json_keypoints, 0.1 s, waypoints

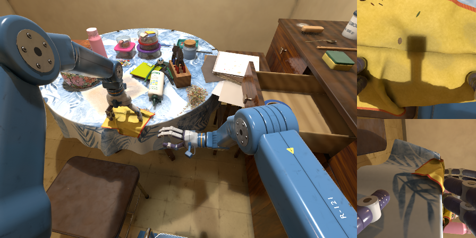R 554 137 730, 0 98 -17, 0 17 98, 59, tips 0 -39 145, 12 37 147, -12 37 147. L 613 317 776, 2 1 -100, 3 -100 -1, 112, tips 0 66 145, 12 -63 147, -12 -64 147. Head 9 47. Camera 152 11 1320, 66 10 -74, 15 -99 0
{"right": {"points": [553.5, 18.7, 750.7, 553.5, 130.0, 691.1, 553.5, 143.7, 768.9], "thumb": [0.0, -38.7, 145.4], "index": [11.5, 37.5, 146.5], "middle": [-11.5, 37.5, 146.5]}, "left": {"points": [610.2, 315.5, 895.5, 615.3, 250.5, 775.0, 611.2, 382.7, 776.1], "thumb": [0.0, 66.1, 145.1], "index": [11.5, -63.1, 146.7], "middle": [-11.5, -63.5, 146.5]}, "head": [0.150, 0.819]}

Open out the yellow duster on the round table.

{"right": {"points": [555.1, 19.7, 750.4, 554.3, 130.7, 689.8, 554.6, 144.9, 768.2], "thumb": [0.0, -39.5, 145.7], "index": [11.5, 37.8, 146.6], "middle": [-11.5, 37.8, 146.6]}, "left": {"points": [636.4, 310.2, 890.4, 656.9, 243.0, 770.8, 621.1, 377.8, 770.1], "thumb": [0.0, 69.0, 145.2], "index": [11.5, -67.7, 146.7], "middle": [-11.5, -66.2, 147.4]}, "head": [0.148, 0.820]}
